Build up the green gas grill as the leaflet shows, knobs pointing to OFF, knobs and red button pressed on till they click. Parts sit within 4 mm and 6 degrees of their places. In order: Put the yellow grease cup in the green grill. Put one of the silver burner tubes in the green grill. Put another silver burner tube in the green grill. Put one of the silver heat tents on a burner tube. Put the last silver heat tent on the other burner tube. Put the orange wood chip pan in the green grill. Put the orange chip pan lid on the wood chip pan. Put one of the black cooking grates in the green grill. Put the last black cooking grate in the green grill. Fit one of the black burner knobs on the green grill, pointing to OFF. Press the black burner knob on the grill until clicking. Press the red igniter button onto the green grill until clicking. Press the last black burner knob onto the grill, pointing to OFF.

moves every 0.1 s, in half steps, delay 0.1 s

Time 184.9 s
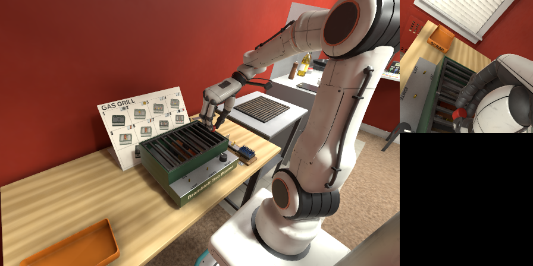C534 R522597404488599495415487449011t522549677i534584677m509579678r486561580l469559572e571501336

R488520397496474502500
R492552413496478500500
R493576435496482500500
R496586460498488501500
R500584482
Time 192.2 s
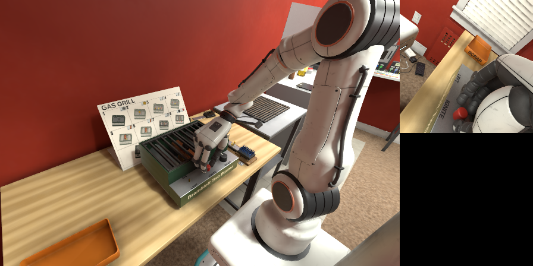C534 R519628380490599491428486432026t522544675i534594678m507590677r486558583l469557575e568502338

R501476502t499484501i500507500m501505500r500500506l500500504
R496452506501504502500t499485501i500507500m500504500l501500502
R491426513501510506500t500497500i500505500r500500503l501500502
R485414525501518511500t501504500l501500502
R476424538503528516500t501506500l500500502
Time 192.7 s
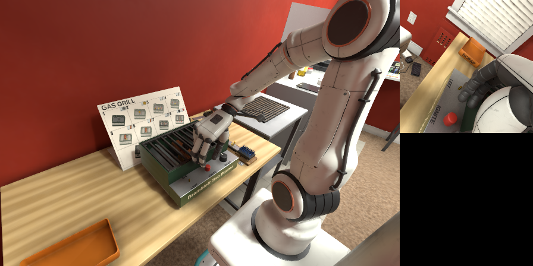C534 R518618381488599492426486434052t520526677i534600678m509600677r486557592l469556582e570500331

R469444550504534518500
R470464557505536520500l501499501
R473478559505536520500
R478490561504536518500
R479496563506536517500
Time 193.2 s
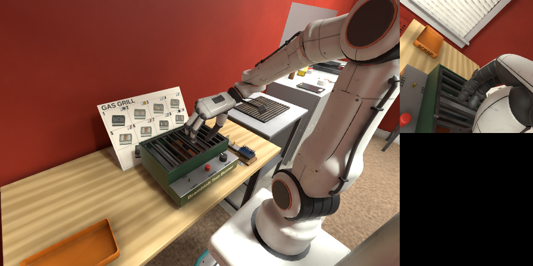C534 R509604396471596502413474459047t521532677i534601678m509600677r486557594l470555584e572500325

R479500568508536516500
R480502569509536514500
R480502574508538512500
R480500578508538512500
R483500584509538509500
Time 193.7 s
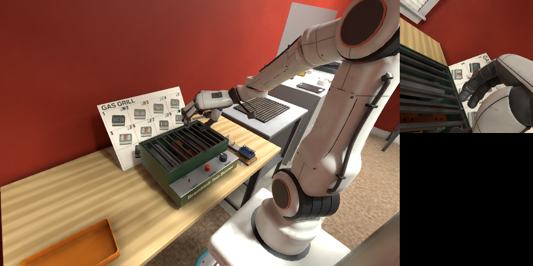C534 R503603416462590519408463488047t521532677i534601678m509600677r486557594l470555584e572500327

R486502587510540506500
R489500587510540506500
R491500587507540505500
R496500588505540502500
R499500589504540500500
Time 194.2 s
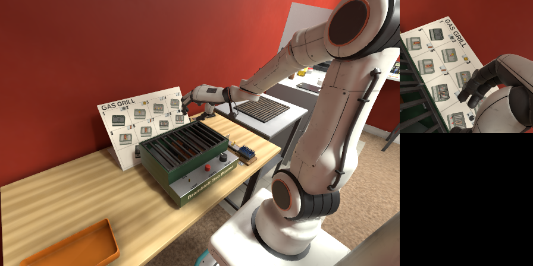C534 R499603441466587537412457519047t521532677i534601678m509600677r486557594l470555584e570501333

R502498588504540500500
R503500585502540499500
R506498586499542498500
R507496583496540497500
R509496578494538496500
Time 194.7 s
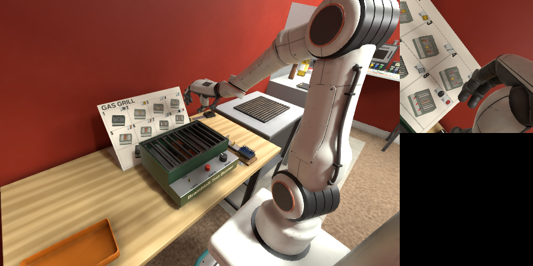C534 R500603466482587546425458551047t521532677i534601678m509600677r486557594l470555584e566502342

R508496576490538498500
R505494571489536501500
R506494568486534502500
R505494566482534504500
R507492570479532508500
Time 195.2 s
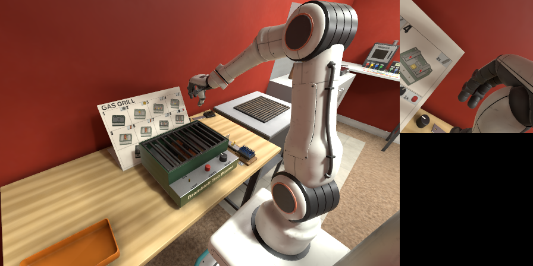C534 R502604486497592538448466578047t521532677i534601678m509600677r486557594l470555584e560507353

R504498564477528511500
R496512557473524513500
R483536548470520517500
R475556541472518520500
R476580529476512518500
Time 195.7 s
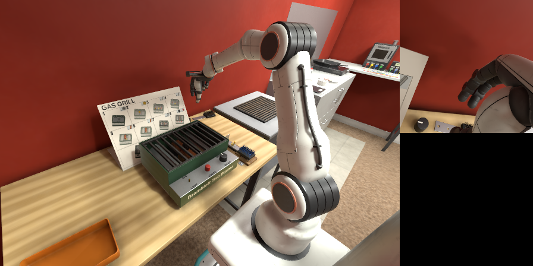C534 R501608501493599514473485595047t521532677i534601678m509600677r486557594l470555584e554517370

R483594519485508514500
R492592511494504510500
R499580503
R501562497
R500542496
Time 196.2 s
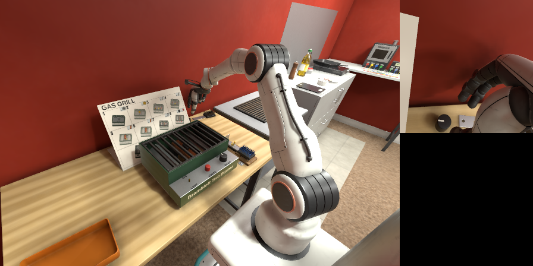C534 R496631506482598500481497598047t521532677i534601678m509600677r486557594l470555584e551529384

R500520496
R501506497500500500500
hold
hold
hold
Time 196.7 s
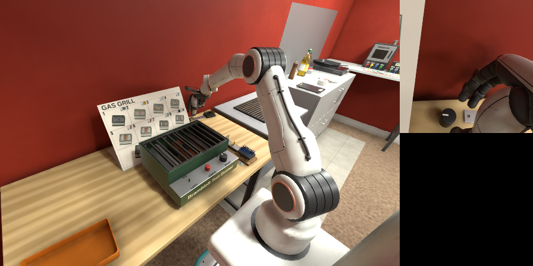C534 R496637506482598501481496598047t521532677i534601678m509600677r486557594l470555584e550531386

hold
R501496497
hold
R501496497
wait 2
R490512498
R479526499
R479532499
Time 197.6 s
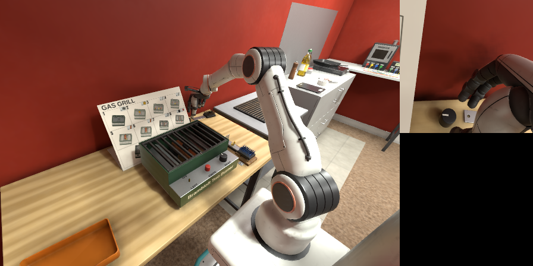C534 R496638506482598501481496598047t521532677i534601678m509600677r486557594l470555584e550531386

R486528498501500502500
R493524499
R496526497
R499524498
R499520498
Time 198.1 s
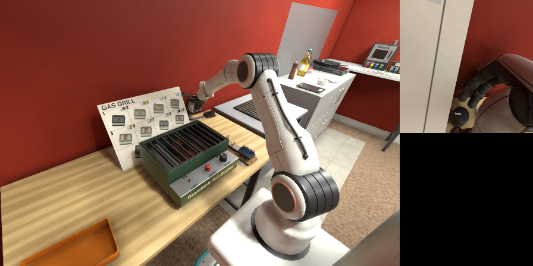C534 R492646506482598500481496598047t521532677i534601678m509600677r486557594l470555584e547536389

R502510499
hold
hold
Rt500503500i500497500m500498500
Rt500505500i500495500m500496500
Ri500495500
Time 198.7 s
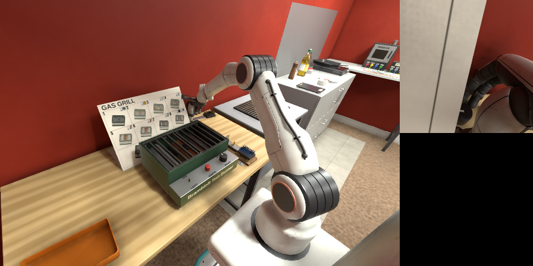C534 R492649506482598501481496598046t521532677i534600678m509600677r486557594l470555584e547537390

Rt500504500i500495500m500496500
Rt500504500i500495500m500496500
Rt500504500i500495500m500496500
Rt500504500i500495500m500496500
Rt500504500i500495500m500496500
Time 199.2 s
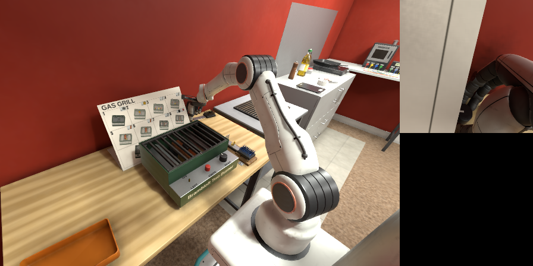C534 R492649506482598501481496598031t522539677i534591678m509593677r486557594l470555584e547537390

Rt500501500i500499500m500496500
Rt500499500m500496501
Rt500505499i499496499m500499500
Rt501514497i499493498m500497498r500501496l500501497
Rt501519495i499491498m500495497r500500496l501500496
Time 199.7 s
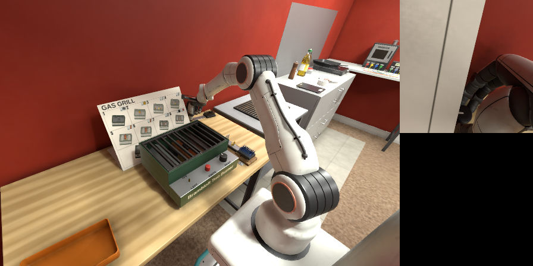C534 R492649506482598501481496598027t522540677i534588678m509589678r486557594l470555584e547537390

Rm500494497r500500496l501501496
Ri498491497m500493497r500500496l501501496
Rt502517496i498490497m500492497r500500496
Rr500501496l500501497
Rt502518495r500501496l500501497
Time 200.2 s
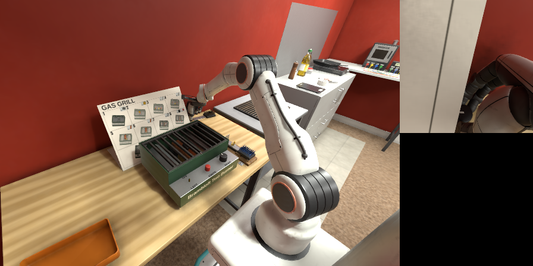C534 R492649506482598501481496598024t521543676i534588678m509589677r486557587l470557578e547537390

Rr500501496l500501497
Rr500501496l500501497
Rt502519495i498490497m499492497
R501494497r499502498l500501498
R505474493
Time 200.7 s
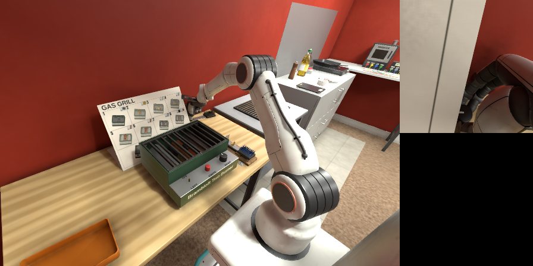C534 R492649506482598501481496598024t521543677i534588678m509589677r486559581l469559573e547537390

R512448488
R517420481t503519495r500502499
R519404475
R518398465499502498500
R517402452497506499500
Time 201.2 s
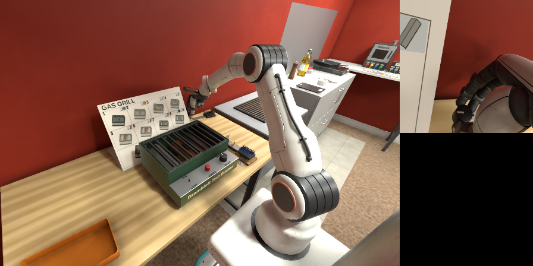C534 R495634502481598501481495598024t521543677i534588678m508589677r486561580l469559572e550527382

R514412438497512499500
R513426425495516498500
R511440417494518496500
R510452415496520495500
R509464416496522497500
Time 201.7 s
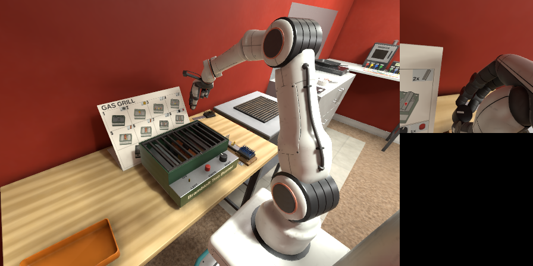C534 R499612485482598502493497600024t522543677i534588678m508589677r486561579l469559572e555512363

R507470417499522498500
R507476417499522498500
R508478414502524499500
R505482409502526499500
R503482401499528498500
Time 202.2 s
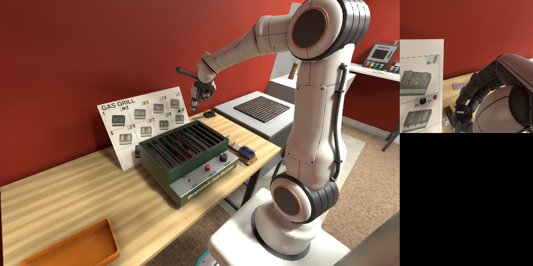C534 R500604462483598507515495599024t522543677i534588678m508589677r486561579l469559572e560503342

R503484394497530499500
R503484390497530499500
R502484388496530497500
R501484391496530497500
R501484391496532500500
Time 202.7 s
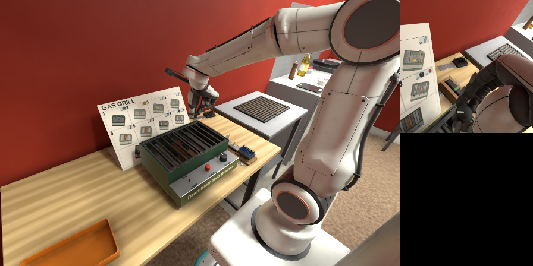C534 R501599434485598513542494591024t522543677i534588678m508589677r486561579l469559572e569500326

R503484390496532500500
R504484392495530498500
R501486391495530498500
R499488392495530498500
R498490390496532500500
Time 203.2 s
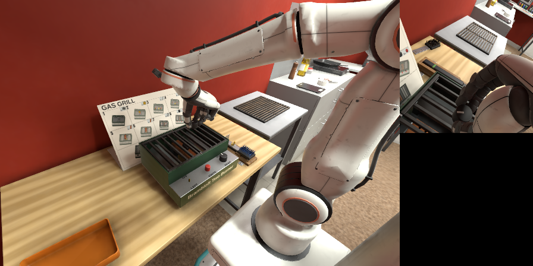C534 R502595405489598517567494574024t522543677i534588678m508589677r486561579l469559572e576500320

R497496393494532501500
R498506394494530501500
R499524396495530498500
R502540402495528498500
R504564420495522498500
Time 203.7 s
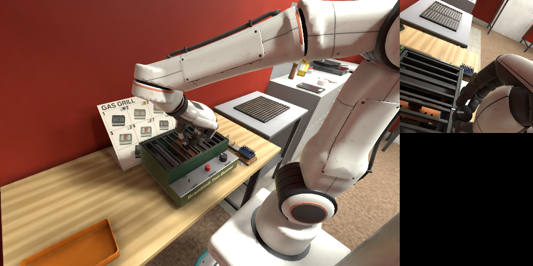C534 R501596376494598519586496551024t522543677i534588678m508589677r486561579l469559572e574500322

R505582442496518497500
R506588466497510499500
R506582484496504502500
R505564496
R502540499
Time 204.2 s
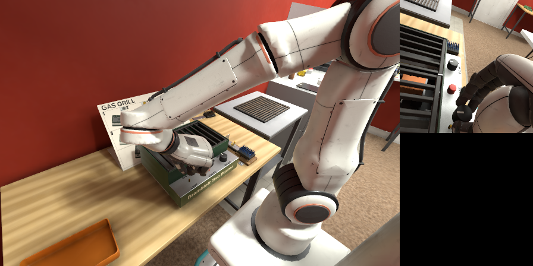C534 R502617362497598520592495539024t522543677i534588678m508589677r486561579l469559572e562501323

R502518499
hold
hold
hold
hold
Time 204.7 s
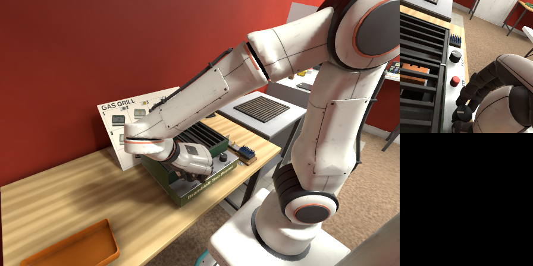C534 R502622362497598519592496539024t522543677i534588678m508589677r486561579l469559572e559501324

R503500501
R504502503
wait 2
R501498502
hold
R501500502500502500500
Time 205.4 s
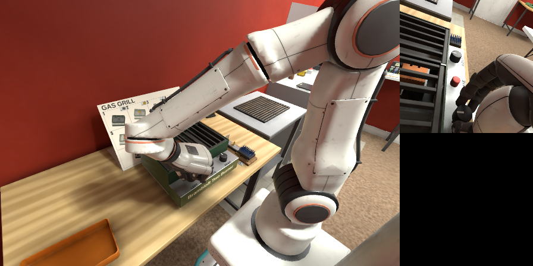C534 R502623362497598518592496539024t522543677i534588678m508589677r486561579l469559572e559501324

R497500504501504502500
R495500507504508503500
R495500507504508503500
R498504505
R501506502500502500500
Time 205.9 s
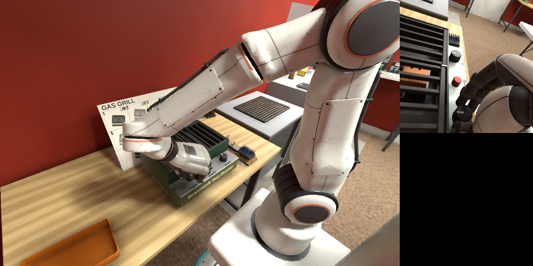C534 R501623363496598520594497534024t522543677i534588678m508589677r486561579l469559572e557501324

R503508501
R503510501
R503510501
R502510499
R503510501
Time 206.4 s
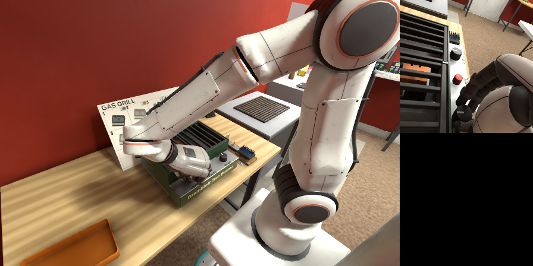C534 R501626363497598520594496534024t522543677i534588678m508589677r486561579l469559572e555502324

R501510502
R501510502
R503510501
R503500501
hold
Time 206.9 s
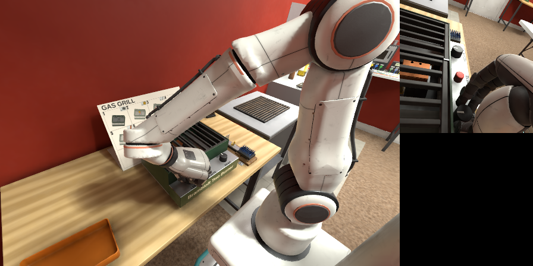C534 R501628363496598520594497534024t522543677i534588678m508589677r486561579l469559572e553502324

hold
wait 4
R503502501t502529490i497484494m500488495r499499501l500500501
R503506501t504540484i496478492m500482492
R503512501t504541484r499500500
R503518501i497478492m499482492r500501499l501500500
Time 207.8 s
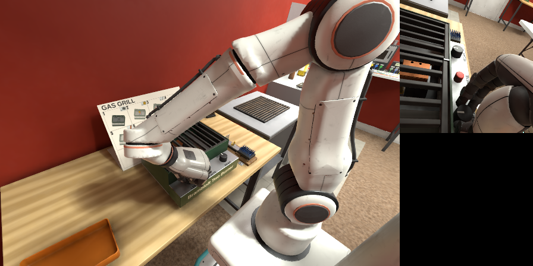C534 R501628363496598520594497534023t522543676i533587678m509589677r485561580l468559573e553502324

R503522501
R504528503t504541484
R504532503
R504536503
R504538503
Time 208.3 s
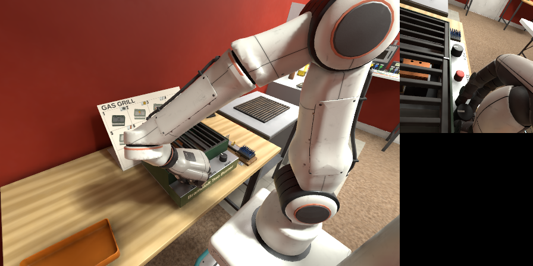C534 R501628363495598521594497533022t522544676i535587678m508589676r485561580l469559573e552502324

R504540503
R504538503
R504530505
R504520505
R504512503
R504506503
R504502503
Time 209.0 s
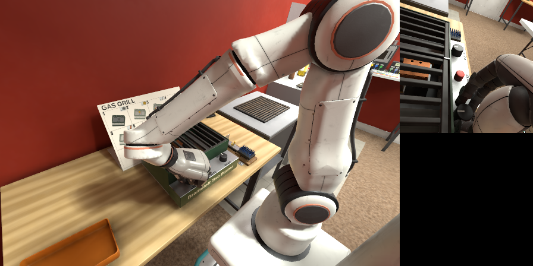C534 R501628363496598520594497534022t522544676i535587678m508589676r485561580l469559573e553502324

R504500503
hold
hold
R504500503
R504498503
hold
R504498503
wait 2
Rt502521494i497489497m500490497
R504500503t501500500i500499500m500499500
Rt500499500i500501500m500501500
Rt500499500i500502500m500502500
Rt500500499i500502500m500502500
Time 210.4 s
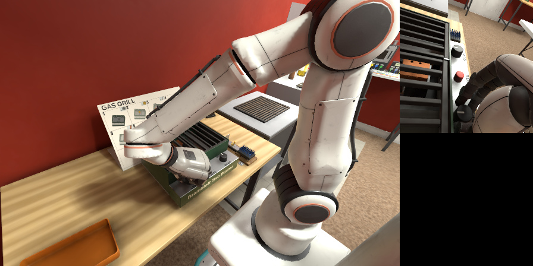C534 R501628363496598520594497534027t521541677i535588678m508590677r485561580l469559573e553502324

Rt500499500i500503500m500503500
Rt500493500i500509500m500508500r500497504l501498503
Rt500492500i499508500m501507500r500498504l500498504
Rt500495500m501504501r500498509l501497508
R504496498t500499500r500499507l500499505
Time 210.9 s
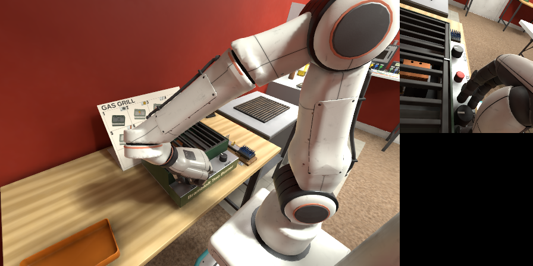C534 R501628363496598520594496534043t521533677i534598678m509598677r486559584l469557576e553502325

R508478494t500496500i500506500m500505500r500500505l501500503
R514456489t500493500i500509500m500508500r500500503l501500502
R520432482t500493500r500500503l501500502
R525414477m500504500l500500502
R527408474r500499502l500500502
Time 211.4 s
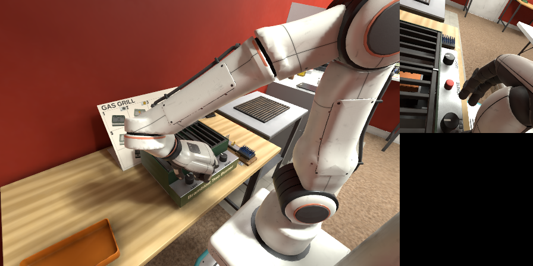C534 R504616360496598520594497534058t521527677i534607678m509606678r486558592l469556582e562501323

R527410474
R525416477l501499501
R520428482
R514448487l501500501
R511466490
